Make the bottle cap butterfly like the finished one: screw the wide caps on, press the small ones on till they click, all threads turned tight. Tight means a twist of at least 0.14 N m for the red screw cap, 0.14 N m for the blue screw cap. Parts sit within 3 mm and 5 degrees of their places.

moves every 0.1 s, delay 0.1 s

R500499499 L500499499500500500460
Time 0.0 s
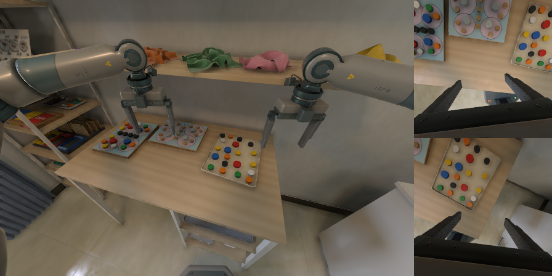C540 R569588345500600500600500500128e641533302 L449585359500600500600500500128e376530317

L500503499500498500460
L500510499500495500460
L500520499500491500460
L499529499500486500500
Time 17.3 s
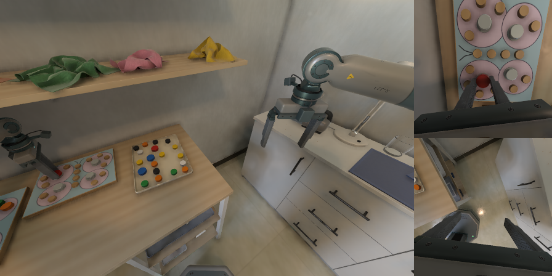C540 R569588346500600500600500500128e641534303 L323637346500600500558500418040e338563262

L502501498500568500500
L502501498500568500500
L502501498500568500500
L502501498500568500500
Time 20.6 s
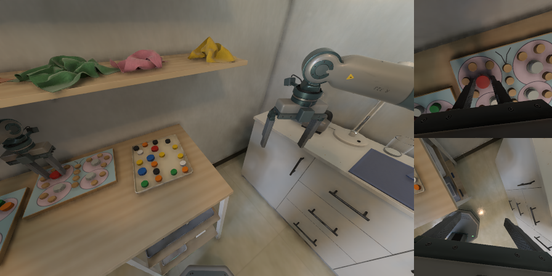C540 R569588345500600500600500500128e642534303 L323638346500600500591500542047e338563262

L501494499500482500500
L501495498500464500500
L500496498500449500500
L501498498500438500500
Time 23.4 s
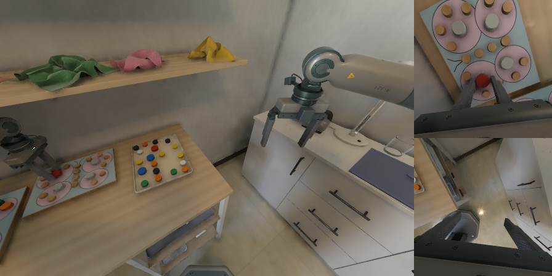C540 R569587346500600500600500500128e642534303 L323636345501600500528500404047e338563261

L500499499500501501485
hold
hold
hold
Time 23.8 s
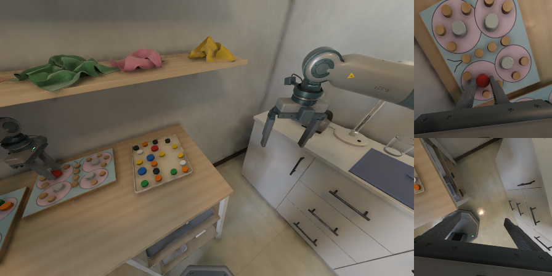C540 R569587346500600500600500500128e641534303 L323636346500600500527500404040e338563262

L501499499500504500500
L501499499500523500500e501498502
L501500499500545500500
L501500499500561500500
L501500499500567500500
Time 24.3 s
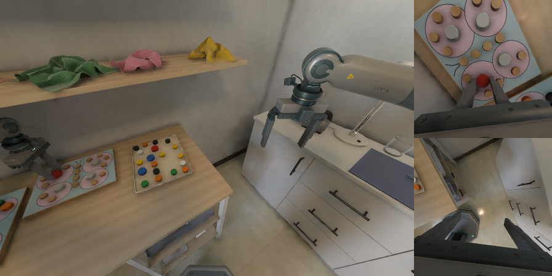C540 R569588346500600500600500500128e642534303 L323637345500600500505500400040e338563262

L501500499500569500500
L501500499500570500500
L501501499500570500500
L501501499500569500500
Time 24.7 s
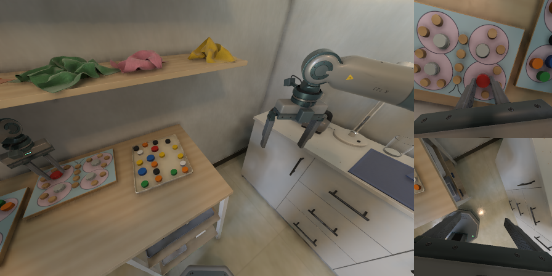C540 R569588346500600500600500500128e641534303 L323637345500600500431500428040e338563262

L501501499500569500500
L501501499500569500500
L501501499500570500500
L501501499500570499500e500497503
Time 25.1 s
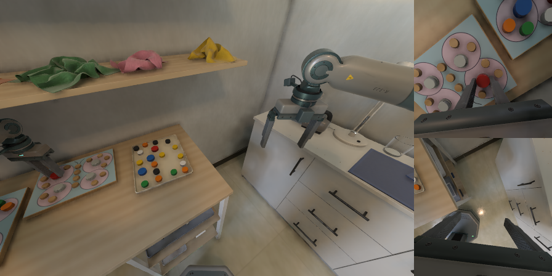C540 R569588346500600500600500500128e641534303 L322638345500600500400500502040e338564262

L501501499500570499500
L501501499500569500500
L501501499500569500500
L501501499500569500500
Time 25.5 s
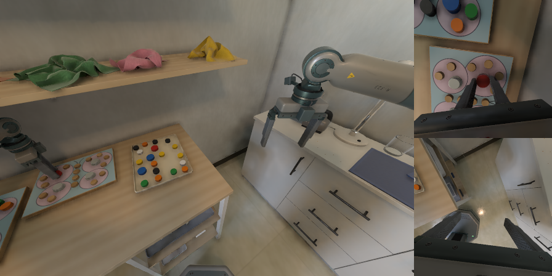C540 R569587346500600500600500500128e641534303 L322636345500600500434500575040e338562262

L501501499500570500500
L501501499500570500500
L502501499500570500500
L501501499500569500500
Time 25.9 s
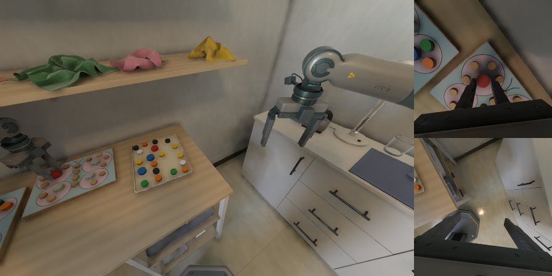C540 R569587346500600500600500500128e641533303 L322637345500600500511500599040e338562262

L501501499500570500500
L501501499500567500500
L501500499500548501500
hold
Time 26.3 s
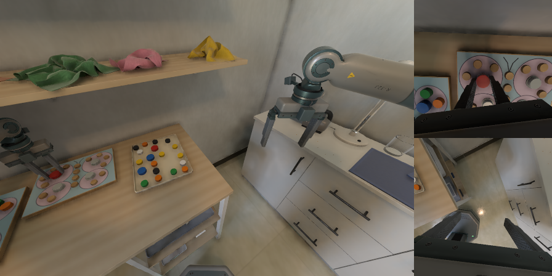C540 R569587346500600500600500500128e641533303 L322637346500600500573500568041e338562262

hold
L501499499500502500500
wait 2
L501499499500501500510
L501499499500501500508
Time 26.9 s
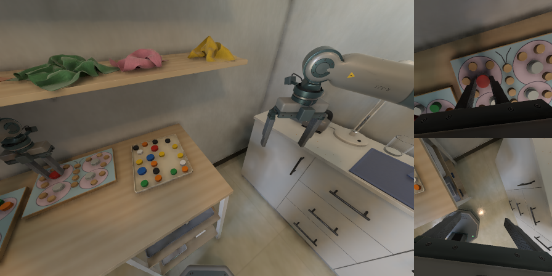C540 R569587346500600500600500500128e641533303 L322637345500600500591500542039e338562262

hold
hold
L501497499
L501488499
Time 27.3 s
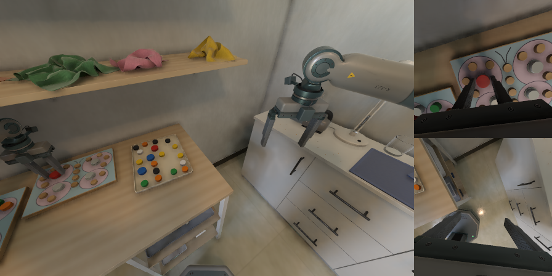C540 R569587346500600500600500500128e641533303 L323637345500600500591500541047e338562262

L502480500500499500500
L509478503500493500500
L518484507500485500500
L532492514500475500500
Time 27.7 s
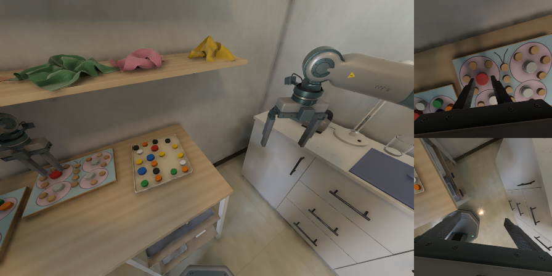C540 R569587346500600500600500500128e642533303 L324632346500600500589500545047e338561262

L543496520500469500503
L553498524500465500500
L559498527500464500500e511505529
L562499528500463500500
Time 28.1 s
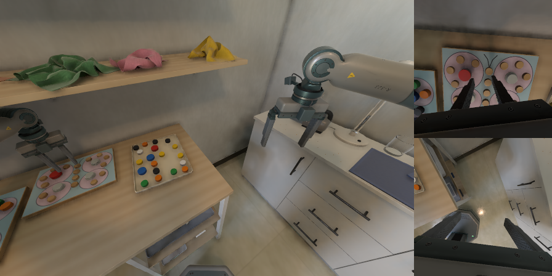C540 R569587346500600500600500500128e641534303 L338631353500600500567500574050e339563267

L563499528500463500500
L563499528500463500500
L563498528500463500500
L563498529501463499500
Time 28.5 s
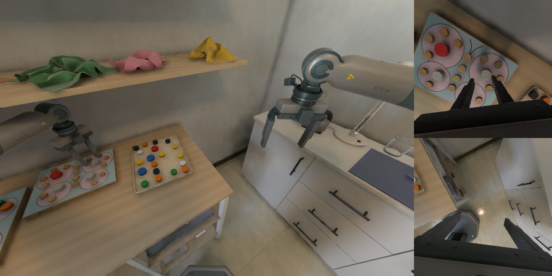C540 R569588345500600500600500500128e641534303 L360631364499600499529501596050e344566278

L563499528501463500500
L563499528500463500500
L563499529500463500500
L563498529500463500500
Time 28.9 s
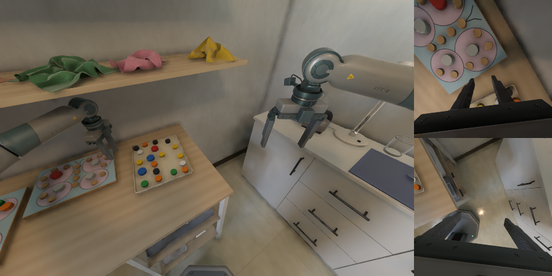C540 R569588345500600500600500500128e641534303 L381632374500600499485501599050e352569292

L562498529501463500500
L563499528501463500500
L562500528501463500500
L558505526501463500500
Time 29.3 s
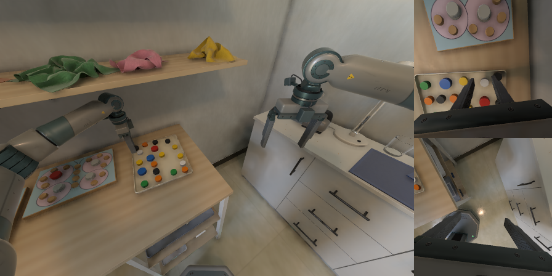C540 R569588345500600500600500500128e641534302 L403631384499600499444500583050e364573307

L552510523501464500500
L540512518500469500500
L529511513500476499500
L517507508501485499500
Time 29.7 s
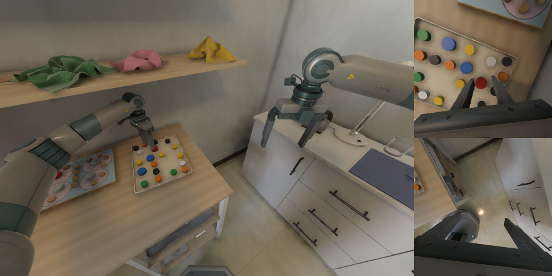C540 R569588345500600500600500500128e641534302 L419635392500600499416500554050e377576318

L510504504501492500500
hold
L502500499500499500500
hold
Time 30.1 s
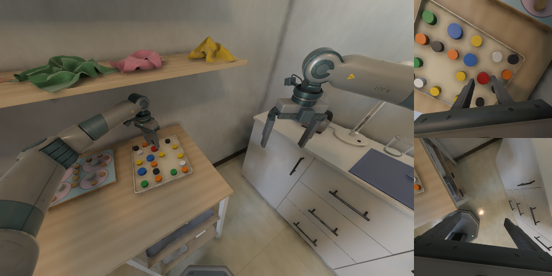C540 R569588345500600500600500500128e641534302 L423637394500600499411500545050e381577320

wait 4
L499500499
hold
hold
hold
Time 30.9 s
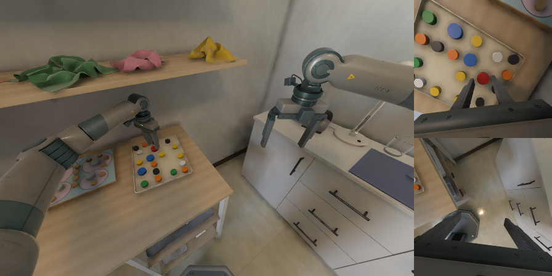C540 R569588345500600500600500500128e641534302 L423637394500600499410500545050e381577320

L499505499
L499511499
L499514499
L500512499
L500507499
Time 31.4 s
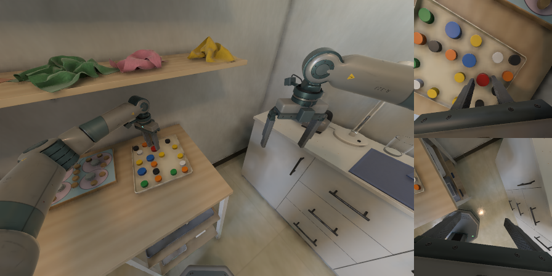C540 R569588345500600500600500500128e641534302 L423640394500600499410500544050e381579320

L500504499
hold
L500500499501500500482
hold
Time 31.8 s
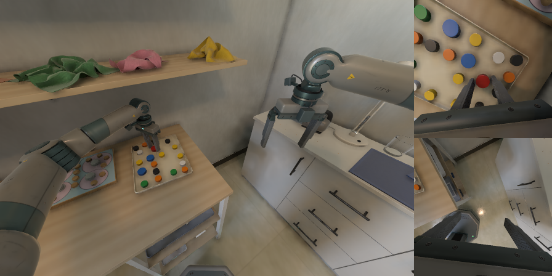C540 R569588345500600500600500500128e641534302 L423642394500600499410500545050e382580320

hold
hold
L500497499
L500488499500500500492
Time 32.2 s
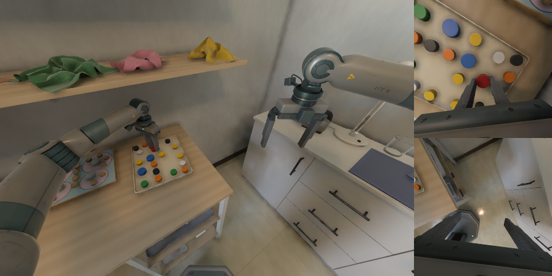C540 R569588345500600500600500500128e641534302 L423642394500600500410500545039e381580319

L499479499500498500500
L493473497500487500500
L485474493500474500500
L473480488499459500500
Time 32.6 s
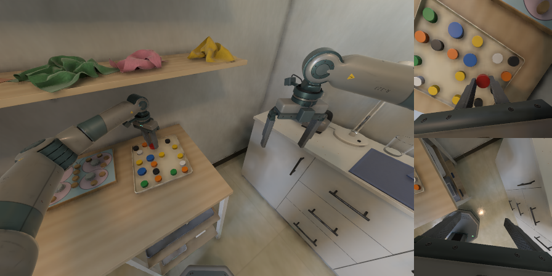C540 R569588345500600500600500500128e641534302 L422636394500600500407500537039e380578320

L464487483499448500500
L456493480499442500500
L451497478500439500500
L448498477500439500500
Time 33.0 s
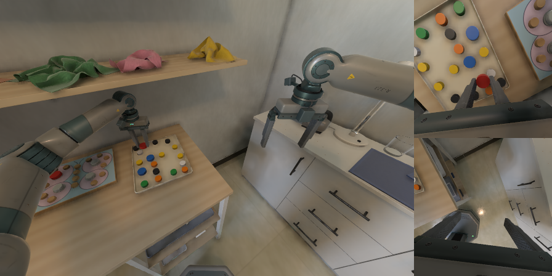C540 R569588345500600500600500500128e641534302 L409632388500600500403500477039e373577314

L447499476500438500500
L447499477500438500500
L447499477500438500500
L447499477500439500500
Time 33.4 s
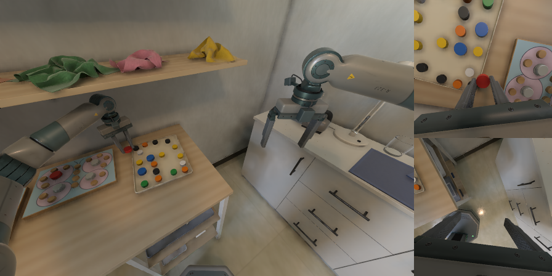C540 R569588345500600500600500500128e641534302 L391632381501600500444501417039e362578303

L448499477499439501500
L448499477499439501500
L449499478499439501500
L451499478500439500500
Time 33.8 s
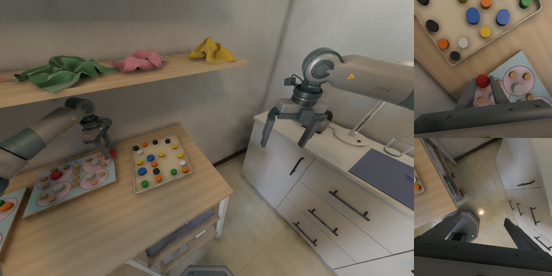C540 R569588345500600500600500500128e641534302 L373632373500600500513500401039e354577292

L457499481500440500500
L466499484500449500500
L476500489500460501500e493495489
L486501493500475501500e496496494
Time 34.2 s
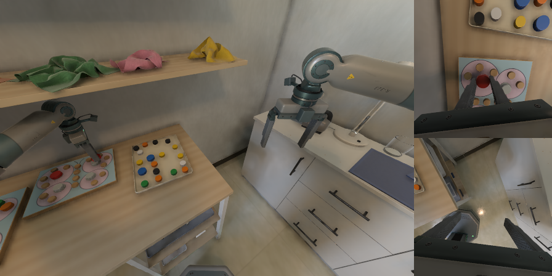C540 R569588345500600500600500500128e642534303 L359632367500600500572500431039e348576283

L492500496500486501500e499499498
L497500497500494500500e500500500
hold
L501499499
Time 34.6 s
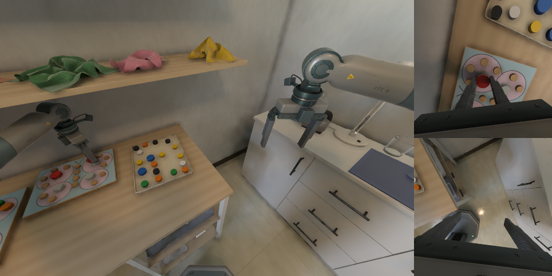C540 R569588345500600500600500500128e641534303 L355632365500600500584500445039e347575281

hold
hold
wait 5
L502502500500499500500
L502506501500498500500
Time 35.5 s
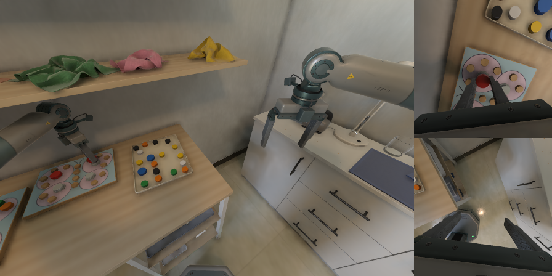C540 R569588345500600500600500500128e641534303 L356632365500600500584500445039e347575281

L502510500500497500500
L501511500
L501509499501498500500
L501506499501503500500
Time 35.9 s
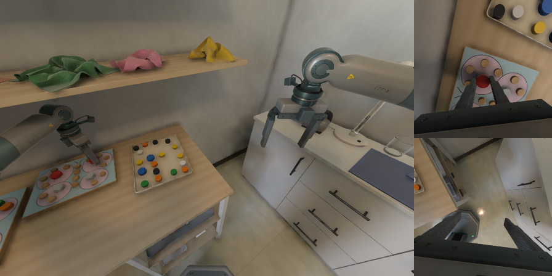C540 R569588345500600500600500500128e641534303 L356635366500600500585500447039e347576281

L501503499500522500500
L501501499500543500500
L501501499500559500500
L501501499500566500500
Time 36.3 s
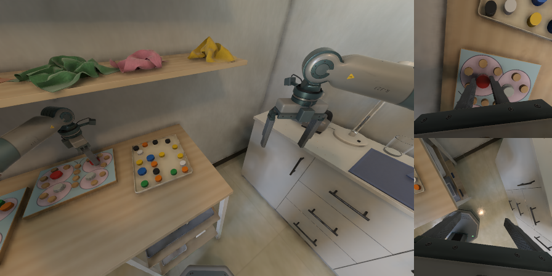C540 R569588345500600500600500500128e641534303 L356637366500600500572500431039e347576281

L501501499500568500500
L501501498500568500500
L500501499500567500500
L500501499500567500500
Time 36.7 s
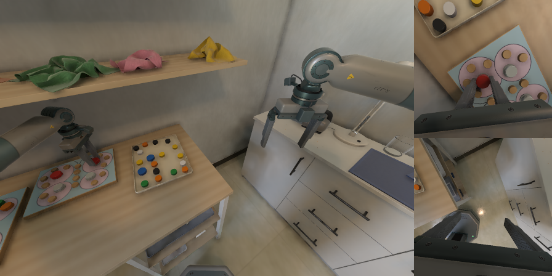C540 R569588346500600500600500500128e641534303 L356637366500600500503500400039e347575281

L500501499500567500500
L500501499500568500500
L500501499500568500500
L500501499500568500500
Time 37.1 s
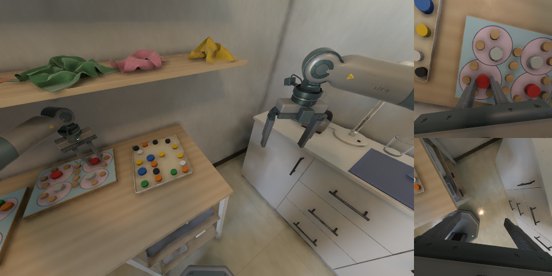C540 R569588346500600500600500500128e641534303 L356637366500600500430500428039e347574281

L500501499500568500500
L500501499500567500500
L500501499500567500500
L500501499500567500500
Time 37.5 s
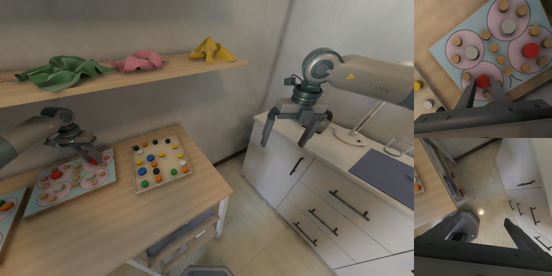C540 R569588346500600500600500500128e641534303 L356637366500600500400500500039e346573281

L500501500500568500500
L500501500500568500500
L501501500500568500500
L501501500500568500500
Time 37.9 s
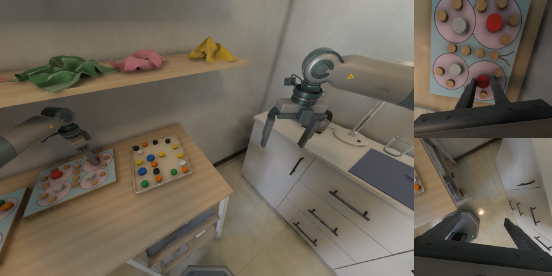C540 R569588346500600500600500500128e641534303 L356637366500600500430500572039e346572281

L501501500500568500500
L501501500500567500500
L501501500500567500500
L501501500500567500500
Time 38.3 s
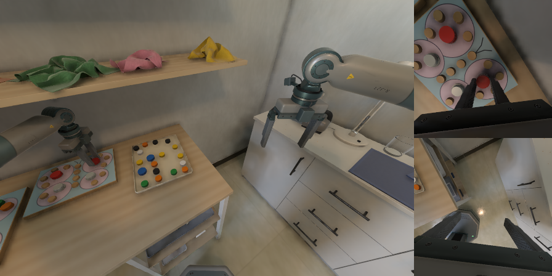C540 R569588346500600500600500500128e641534303 L356637366500600499503501600039e346572281

L501501500500568500500
L501501500500568499500
L501501499500568499500
L501501499500564500500
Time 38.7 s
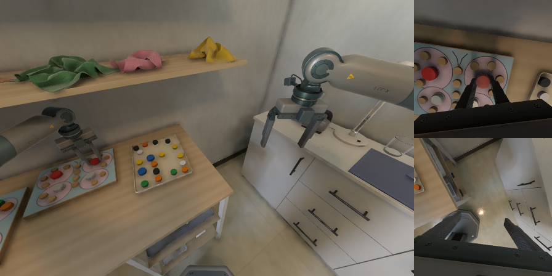C540 R569588346500600500600500500128e641534303 L356638366499600500574501567039e346571281

L501501499500545500500
L501501499500524500500
hold
hold
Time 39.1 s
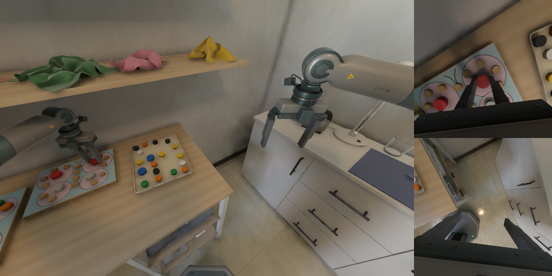C540 R569588345500600500600500500128e641534303 L356638366500600500599500516039e346571281

hold
L501501499500500500510
L501501499500500500508
L501500499
